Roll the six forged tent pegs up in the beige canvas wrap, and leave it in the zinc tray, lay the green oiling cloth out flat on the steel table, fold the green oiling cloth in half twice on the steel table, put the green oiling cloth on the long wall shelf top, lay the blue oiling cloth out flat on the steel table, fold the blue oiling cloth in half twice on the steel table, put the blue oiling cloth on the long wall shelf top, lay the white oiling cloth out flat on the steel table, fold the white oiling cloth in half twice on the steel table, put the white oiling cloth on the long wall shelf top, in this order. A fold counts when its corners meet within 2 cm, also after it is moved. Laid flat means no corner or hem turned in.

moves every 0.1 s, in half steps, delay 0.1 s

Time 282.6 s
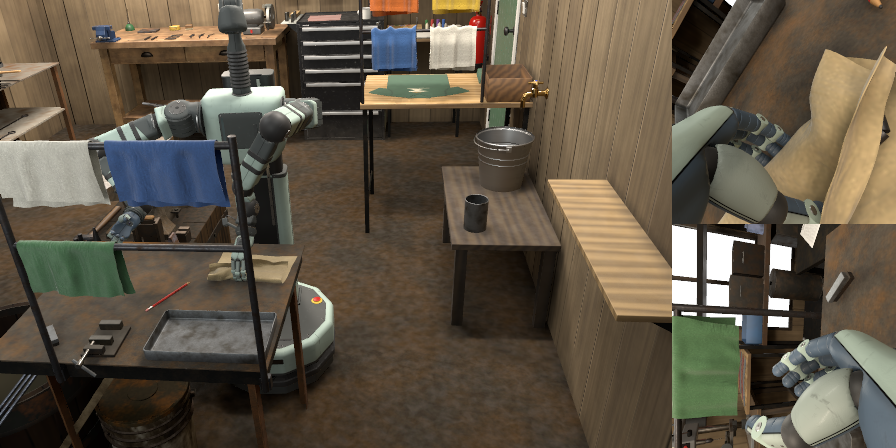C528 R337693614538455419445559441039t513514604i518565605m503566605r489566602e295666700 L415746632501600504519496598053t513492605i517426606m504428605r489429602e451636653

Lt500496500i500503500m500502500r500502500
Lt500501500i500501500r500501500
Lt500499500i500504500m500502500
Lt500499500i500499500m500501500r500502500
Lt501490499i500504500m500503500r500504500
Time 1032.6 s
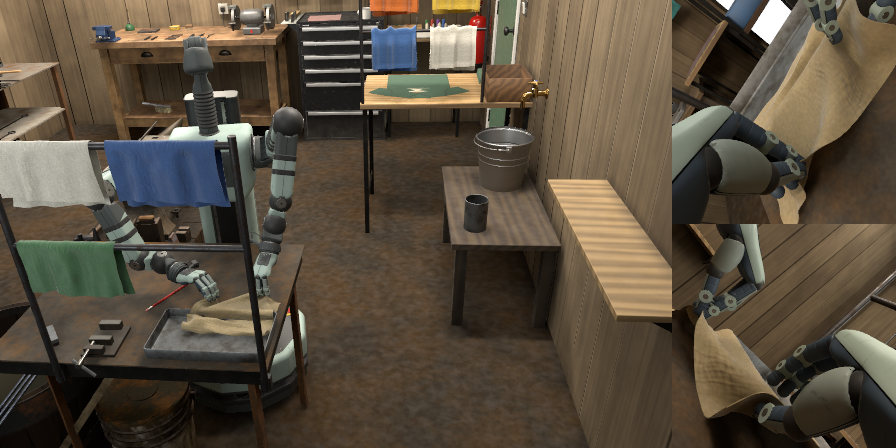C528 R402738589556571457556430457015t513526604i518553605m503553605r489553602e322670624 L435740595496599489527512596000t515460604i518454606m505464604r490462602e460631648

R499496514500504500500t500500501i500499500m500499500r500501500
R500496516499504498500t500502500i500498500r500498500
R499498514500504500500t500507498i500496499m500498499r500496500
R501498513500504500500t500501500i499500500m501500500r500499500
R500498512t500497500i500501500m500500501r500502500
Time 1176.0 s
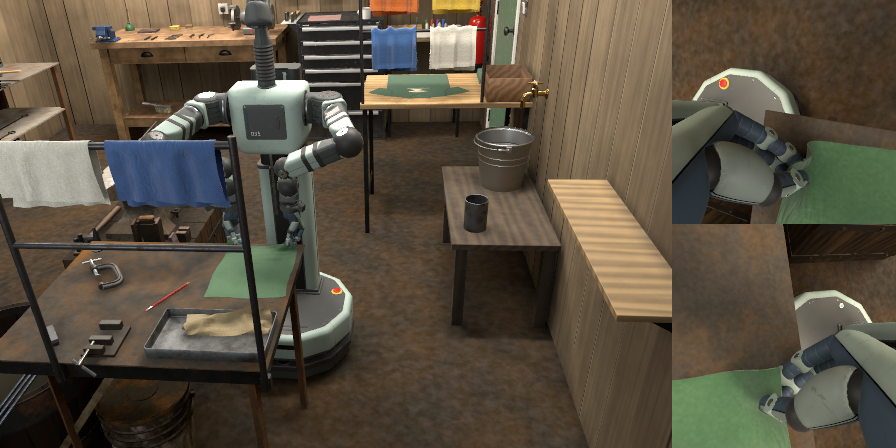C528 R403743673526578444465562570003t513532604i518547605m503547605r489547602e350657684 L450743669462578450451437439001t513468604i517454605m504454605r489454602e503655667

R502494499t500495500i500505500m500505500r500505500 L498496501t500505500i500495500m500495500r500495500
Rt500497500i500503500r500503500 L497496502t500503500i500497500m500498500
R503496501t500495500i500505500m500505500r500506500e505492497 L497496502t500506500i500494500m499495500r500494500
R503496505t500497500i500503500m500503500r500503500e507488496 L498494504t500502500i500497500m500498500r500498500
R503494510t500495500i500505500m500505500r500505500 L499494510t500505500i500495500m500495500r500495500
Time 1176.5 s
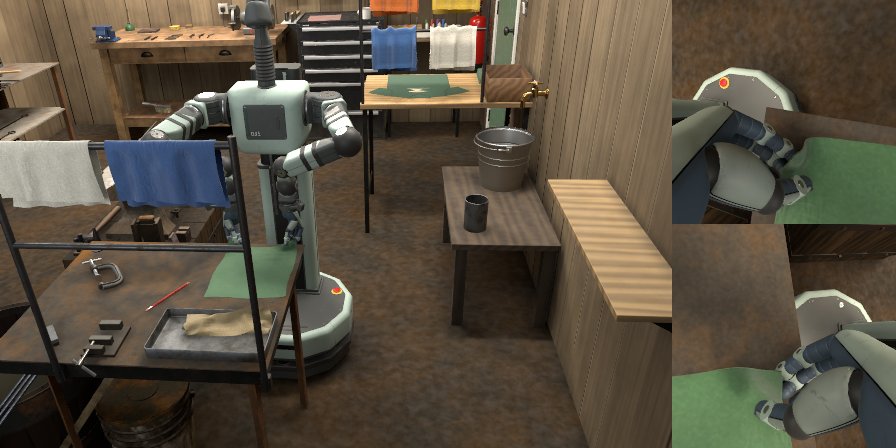C528 R404742673526578444465562570015t513525604i518553605m503553605r489554602e351656683 L449742669462578450451437439013t513474604i518448605m503448605r489447602e502654666

R505494518t500497500i500503500m500503500r500502500 L499494519t500502500i500498500m500498500r500498500
R505494525t500495500i500505500m500505500r500505500 L499496526t500505500i500495500m500495500r500495500
R505494529t500497500i500502500m500502500r500503500 L499496531t500502500i500498500m500498500r500498500
R506494531t500495500i500505500m500505500r500505500 L500496532t500505500i500495500m500495500r500495500
R504496528t500497500i500502500m500502500r500502500e509490495 L500496528t500503500i500498500m500498500r500498500
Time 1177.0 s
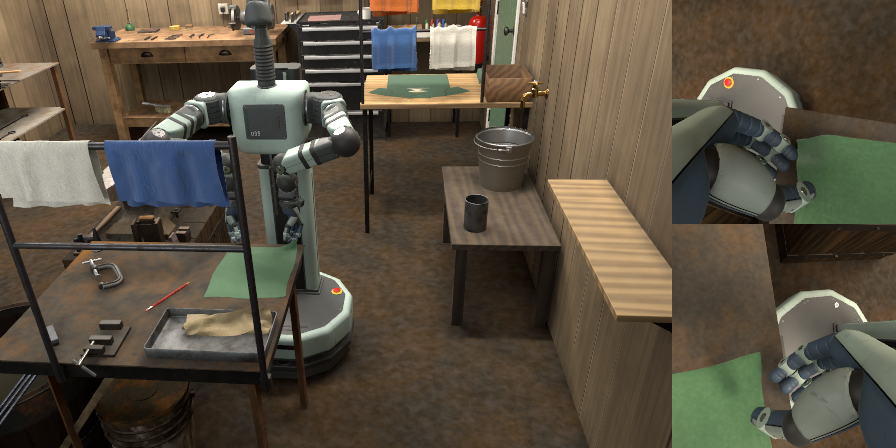C528 R405741679527578444465562570027t513520604i518559605m503559605r489560602e353655683 L449741675462578450451437439023t512478604i518443605m503443605r489442602e500654666

R503498521t500495500i500505500m500505500r500505500e507492496 L500496521t500505500i500495500m500495500r500495500
R503498514t500497500i500502500m500502500r500502500 L501498513t500502500i500498500m500498500r500498500
Rt500495500i500505500m500505500r500505500 Lt500505500i500495500m500495500r500495500
R499500503t500493500i500507500m500507500r500507500 L502500503t500507500i500493500m500493500r500493500
Rt500492500i500508500m500508500r500508500 Lt500510500i500491500m500491500r500491500
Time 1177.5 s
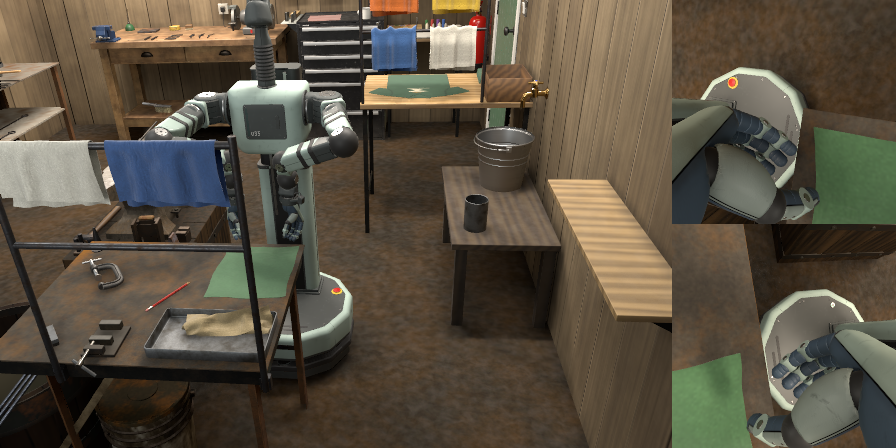C528 R406741682527578444465562570040t512513604i518566605m503566605r489566602e354654682 L449741678462578450451437439037t512485604i518436605m503436605r489435602e499654666

Li500493500m500493500
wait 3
Rt500497500i500502500m500502500r500503500 Lt500502500i500498500m500498500r500497500
R499500503i500503500m500503500 L501500502t500503500i500497500m500497500
R497502502 L503504501
R496506500t500496500i500504500m500504500r500504500 L504506500t500505500i500496500m500496500r500496500
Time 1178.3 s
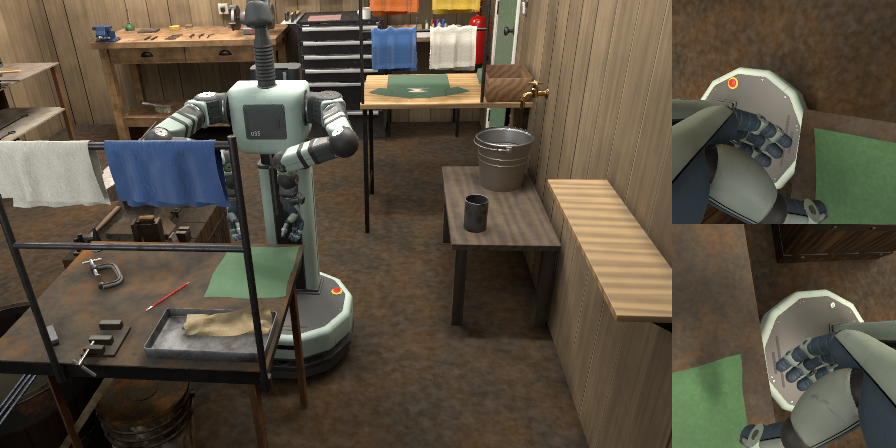C528 R406741682526578444466562570055t512506604i518573605m503573605r489574602e354654682 L449741678462578450451437439054t512494604i518427605m503427605r489427602e499654666

R496506500t500498500i500502500m501502500r500502500 L504506500t500503500i500498500m500498500r500498500
R495506498t500495500i500505500m501505500r500505500 L505506497t500505500i500495500m500495500r500495500
R494508497t500498500i500502500m500502500r500502500 L505506497t500502500i500498500m500498500r500498500
R494510497t500495500i500504500m500504500r500504500 L506508494t500505500i500495500m500495500r500495500
R494510497t500498500i500502500m500502500r500501500 L506510494t500502500i500498500m500498500r500498500
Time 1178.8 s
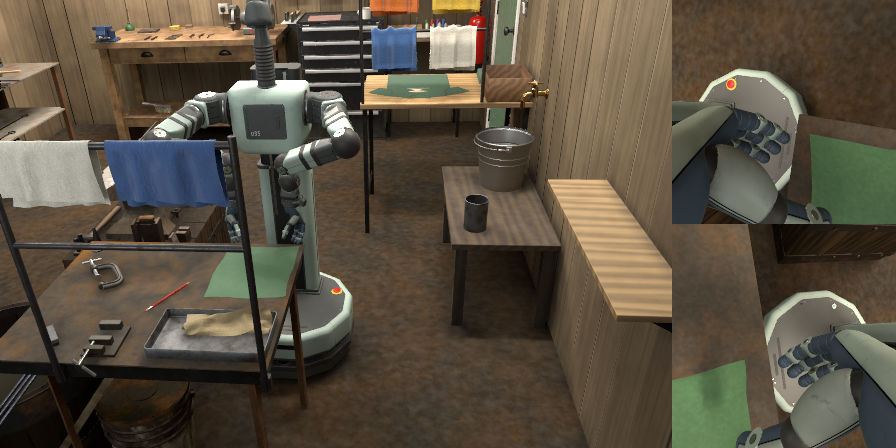C528 R404743681526578444465562570065t512501604i518578605m503578605r489579603e352656683 L451743677462578450451437439065t512499604i518422605m503422605r489422602e501656666

R494508497t500495500i500505500m500505500r501504500 L506510494t501505500i500495500m500495500r500495500
R494506497t500498500i500502500m500502500r501502500 L505506497t501502500i500498500m500497500r500497500
R495504498t500495500i500504500m500505500r500505500 L503504498t500505500i500496500m500495500r500495500
Ri500503500
hold
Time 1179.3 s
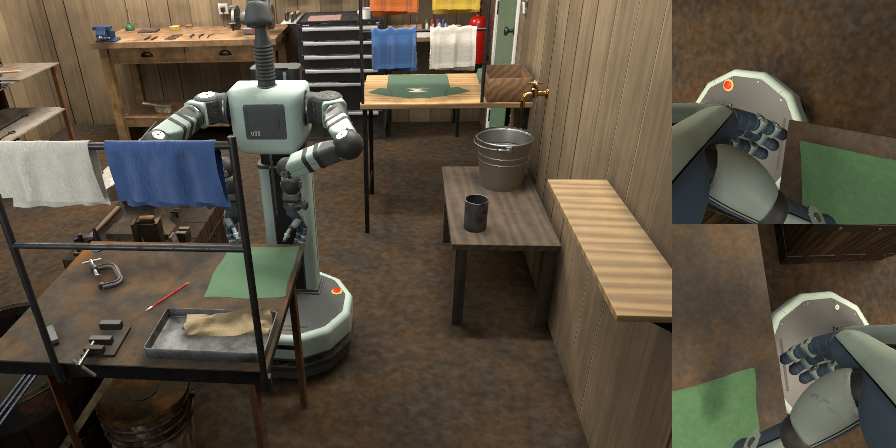C528 R402745680526578444465562570075t512495604i518583605m503583605r490583603e351657684 L452745675462578450451437439076t513505605i518417605m503417605r489416602e503657667

R501500502 L501500502
hold
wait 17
R498502501r500501499 L501500502i500499500
R496504500t501499500i500501500m500501500r500502499 L503504501t500501500m500499500r500499500
R491508500 L507508501500498500500
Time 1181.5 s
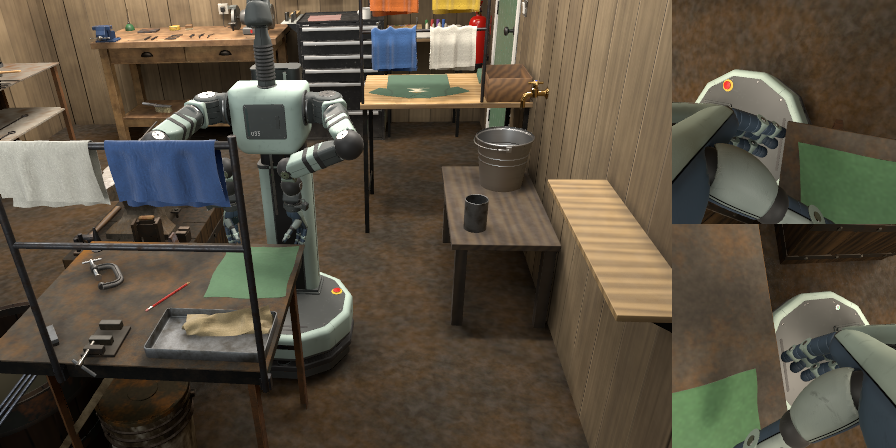C528 R402746680526578444465562570080t512493604i518586605m503585605r489586602e351657684 L452746675462578450451437439081t512507604i518414605m503415605r489414602e503657667

R488512500500502500500t500499500m500501500r500501500 L509512500t500501500i500499500m500498500r500498500
R487516501t500499500i500501500m500502500r500501500 L509514500
R487516501t500498499i500502499m500502500r500502500 L509516500502498499500t500502500i500498500m500498500r500498500
R490516499502502499500m500502500 L509516500
R493514499 L505514502503498501500
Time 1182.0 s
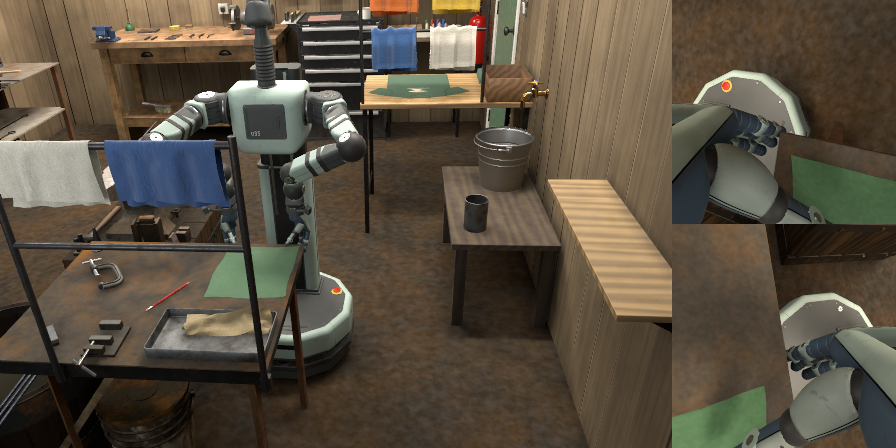C528 R399750679526579444467562571081t513490603i518586605m503588605r489589602e348659686 L455750675463579450452438438081t512510603i518413605m503412605r489411602e505659668

R497512502 L504512502e512516505
R499510503 L501512502
R501510502 L501510502
R501508502 L499508503
R501508502 L499508503
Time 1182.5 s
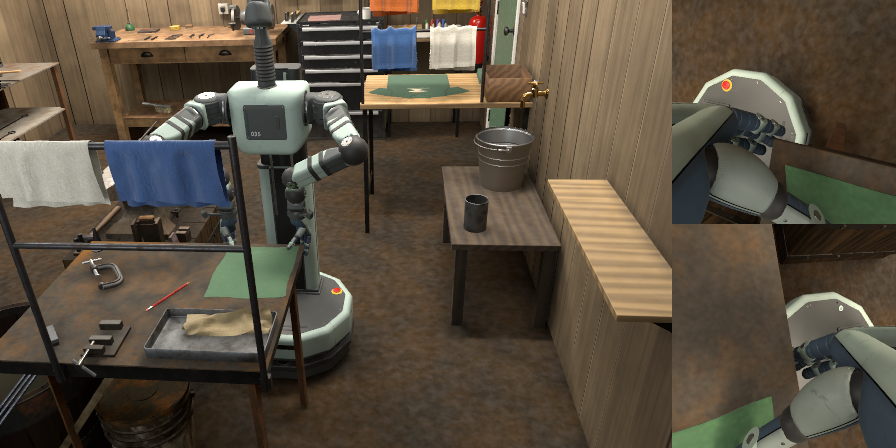C528 R398753679526579444467562572081t513490603i518585606m503589605r489589602e347661686 L455753675463579451453439437081t512510603i518412604m503412605r489411602e506662669

R501506502 L499506503
L501504502
hold
L500500500
hold
hold
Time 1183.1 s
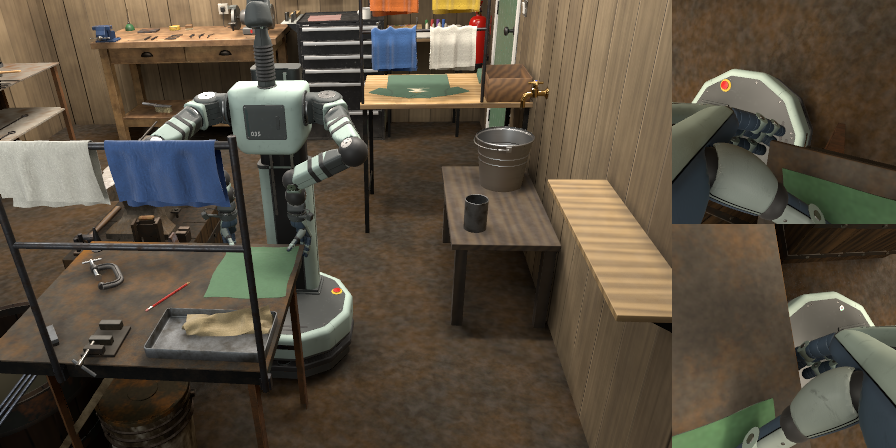C528 R398754679526579444467561572081t513490603i518585606m503589605r489589602e348662686 L455755675463579451453438437081t512510603i518412604m503412605r489411602e506663669

hold
R499500503 L499500503
R501502502
R501504502 L501502502
L501502502
R498502501 L501502502
Lt501499501
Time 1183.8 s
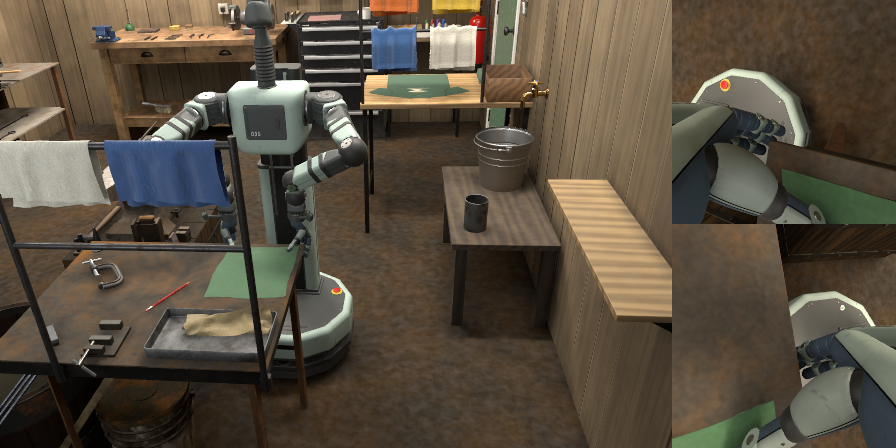C528 R398755679526579444467562571081t513489603i518586605m503589605r489589602e348662686 L455755675463579451453438437081t512511603i518412604m503412605r489411602e506664669

Rt500502501 Lt501498501
R501500502
Rt500503501 Lt501497501
Rt500504501
Rt500505502i500501500m500498500r500498500 Li499502501m500501500r501501500
R502498503t500507502i500499500r500495500 L499500503t500496502m500502500r501502500
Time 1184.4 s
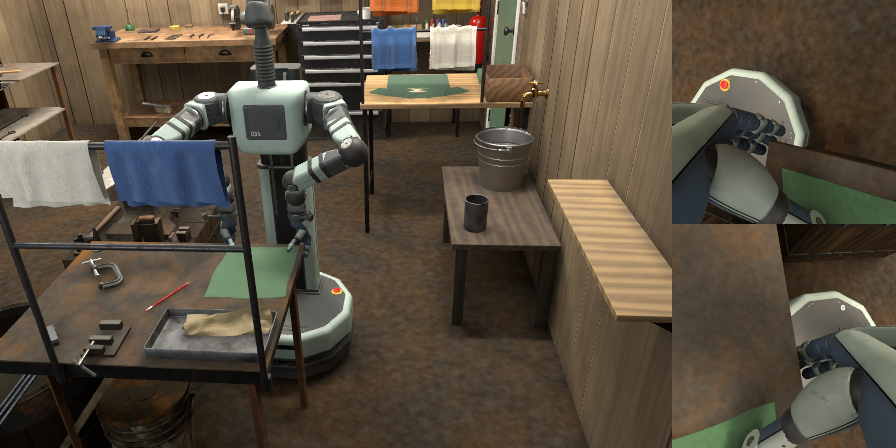C528 R398755679526579444467562571081t513489603i518586605m503588605r489589602e348663686 L455755675463579451453438437081t513511603i518412605m503412605r489411602e506664669

R503498505t500513503i500496501m500497500r500494500 L498498505t500494502i500504501m500501500r500501500
R503496505t500505502i500499500m500497500r500498500 Lm500503500r500503500
R503496505t500505502i500499500m500498500r500498500 L498496504m500501500r500505500
R503498505t500513503i500494501m500496500r500496500 L498496505t500485503i500505501m500504500r500506500
R503496505t500502500i500499499 L498496505t500497501i500502500m500502500r500501500
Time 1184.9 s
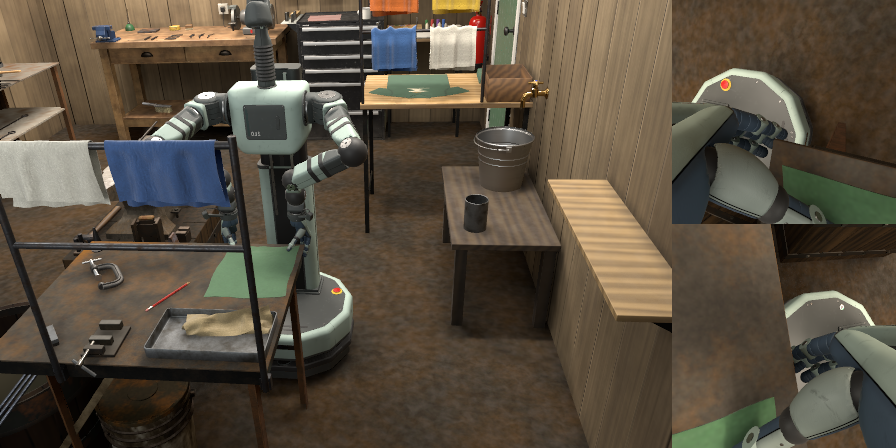C528 R399754680526579444467562571078t513493604i518582606m503584605r489582602e348662686 L455754675463579451453438437079t513507604i518417606m503415605r490417602e506663669

R503496505t499499500i500498499m500495500r500497500 L498498505t500501500i500503500m500505500r500502500
R503498505i500499499m500495500r500497500 L498498505t499494501i499500500m500501500r500504500
R503496505t500501500i500498500m500499500r500496500 L498496505t500484502i500505501m500503500
R504494507t500511502i500496501m500499500r500496500 L498496505t500497500i500501499r500501500
R503494505t500503500i500498500m500498500r500498500 L498498505t500502500i500501499m500505500r500502500
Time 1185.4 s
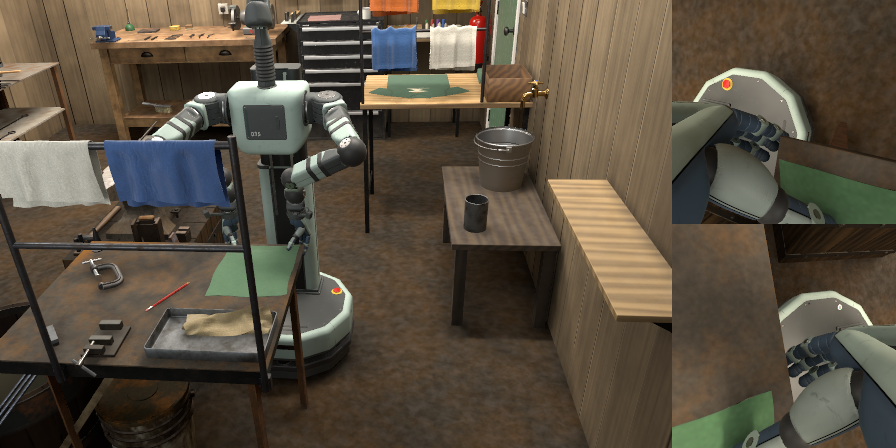C528 R400753681526579444467562572070t513496605i518578606m503579605r489576602e349662685 L454753676463579451453438437069t513502605i517422606m503419605r490421602e505663668

R503494505t500503500i500496500m500495500r500496500 L498498505i500500499m500505500r500504500
R503496505t500504499m500495500r500496500 L498496505i500504500m500505500
R503496505t500508500i500496500m500495500r500495500 L498496505t500501500i500505500m500505500r500504500
R503494505t500510500i500496500m500495500r500496500 L498496504i500505500m500505500r500504500
R503494505t500505500i500496500m500495500r500495500 L498496504i500504500m500505500r500504500
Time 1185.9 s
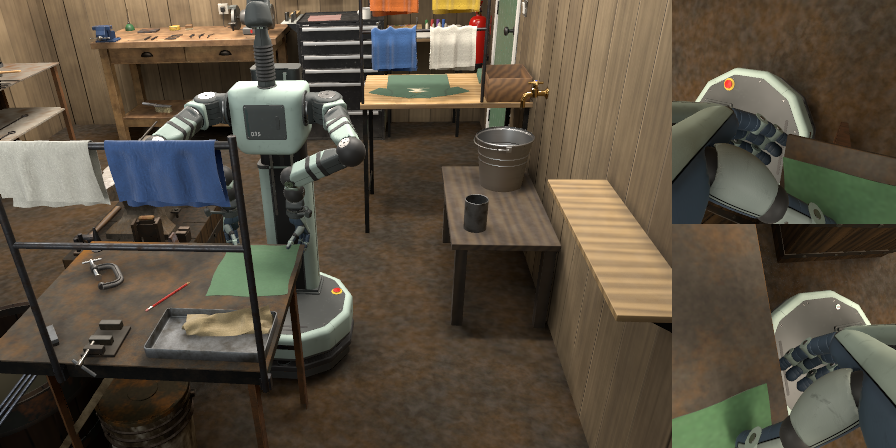C528 R401752682526579444467562572055t513504605i518572606m504572605r489570602e350661685 L454753677463579451453438437067t513506605i517427605m503427605r490426602e504663668

R503496505t500504500i500496500m500495500 L498496505i500505500m500504500r500504500
R503496505t500505500i500495500m500495500r500496500 L498496505t500494501i500502500m500501500r500505500
R503496505i500495500m500495500r500496500 L498494505t500499500m500501500r500501500
R503496505t500505500i500495500m500495500r500495500 L498494505t500497500i500503500m500504500r500503500
R503494505t500504500i500495500m500495500 L498496505t500496499i500505500m500505500r500504500
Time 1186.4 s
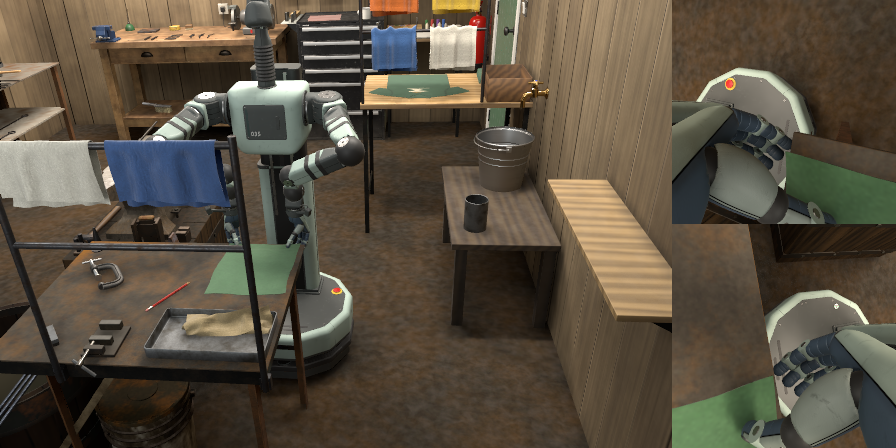C528 R402751683526579444467562572042t513510605i518565606m504564605r489564602e350661684 L454752678463579451453439437060t513503605i517431605m503431605r490431602e504662668

R503494505t500506500i500494500m500495500r500496500 L498496505t500492500m500505500r500505500
R503496505i500495500m500496500r500496500 L498496505t500490500i500505500m500504500r500505500
R503496505t500505500 L498496504t500489500m500503500
Rt500505500i500498500 Lt500490500
Rt500503500i500498500r500498500 L499498503t500495500
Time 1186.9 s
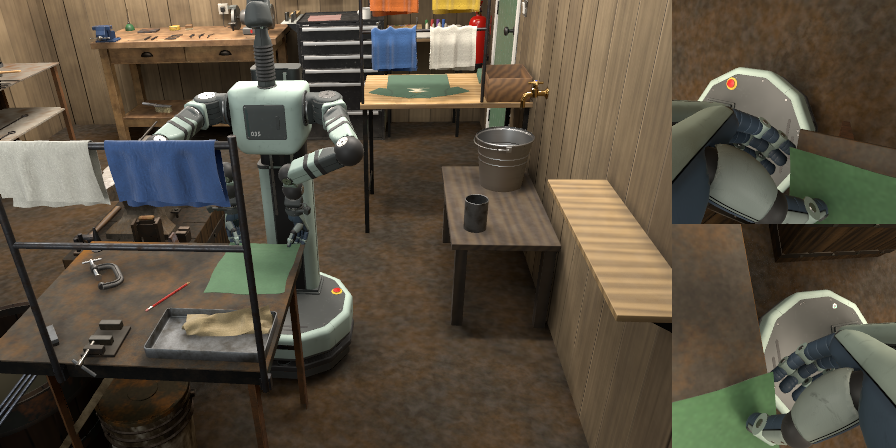C528 R402750684526579444467562572030t513516605i518559606m504559605r489559602e351660684 L453751679463579451453438437041t513491605i517437605m503437605r490438602e503662668

Rt500511497i500492498m500496499r500495500 Lt500494499i500507499m500505499r500504500
Rt500503500i500500499m499500500r500501500 Lt500499500i500501500m500501500r499500500
R499500503t500502500i500502500m500501500r500502500 Lt500496500i500499500m500499500r500499500
Ri500504501 Lt500496500
Rt500502500 Lt500495500
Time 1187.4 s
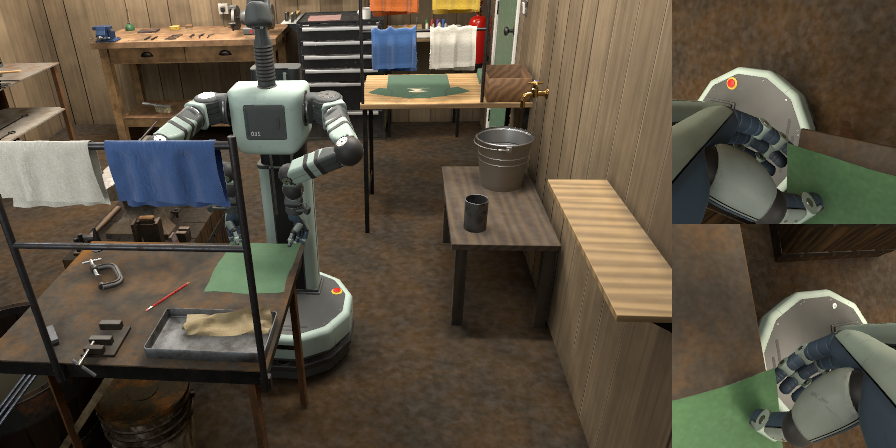C528 R402750684526579444467562571027t512519605i518558605m504559605r489559602e351660684 L453751679463579451453438437036t512487605i517438605m503438605r490438603e503662668

Lt500494499
R501500502
R500500504t500503500 L500500504t500494499
R501502506 L502502508t501494499
R500502509 L501502511
R501500511t501505499e499510503 L501502511t501494500
R501500511 L501502511
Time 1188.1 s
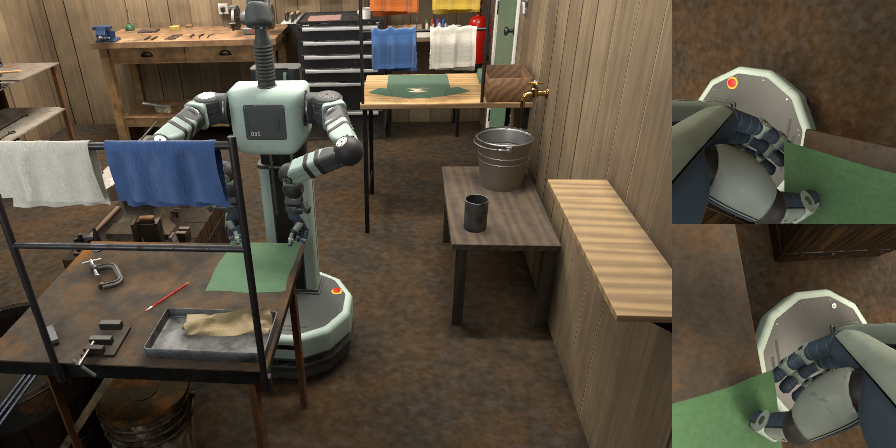C528 R402750686526579444467562571028t512518605i518558605m504559605r489559602e351661684 L453751681463579451453438437034t513485604i517438605m503438605r490438603e503662668

R501502511 L501502511t500493500
R500502509t501505499 L500502509
R499502507 L501502506
L501502506t500492499
R500502504t501506499
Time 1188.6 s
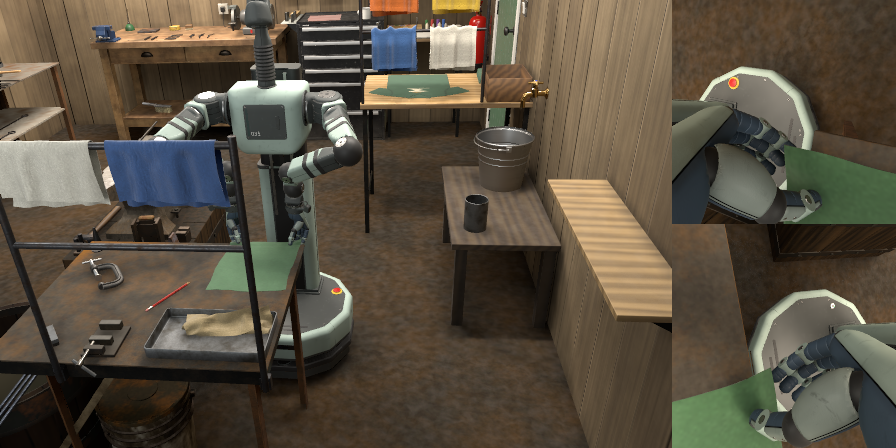C528 R403750687526579444467562571027t513519605i518558605m504559605r489559602e351662684 L453751682463579451453438437034t512485605i517438605m503438605r490438603e502662667

Lt501492499
hold
Lt501492499
Ri500501500 Lt501491498
R501500502
R503500501m500501500r500501500 L499500503
R505498497t501504499i500502500m500502500r500502500 L497498502t501493499i500499500m500499500r500499500
R507496496i500501500m500501500r500501500 L495494498t502494499
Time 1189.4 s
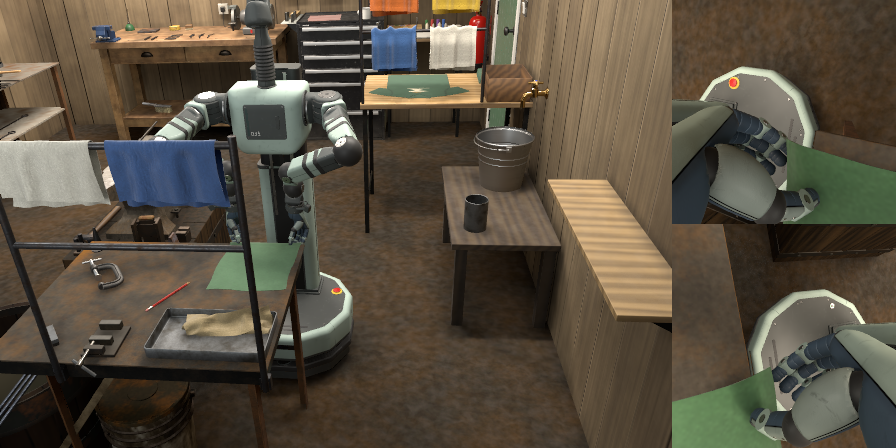C528 R403750687526579444467562571026t513520604i518559605m504559605r489559602e352662684 L453751682463579451453438437032t512483604i517438605m503438605r490438603e502662667

R509496492t500499500i500503500m500503500r500504500 L492492498t501497500i500498500m500499500r500498500
R511494491t500499500i500501500m500501500r500501500 L491492496t501499500m500499500
R508494491t500494501i500503500m500503500r500503500 L492494493t500503501
R505498488t500494501 L492498491t500505501
R504500486 L493500488t499506501
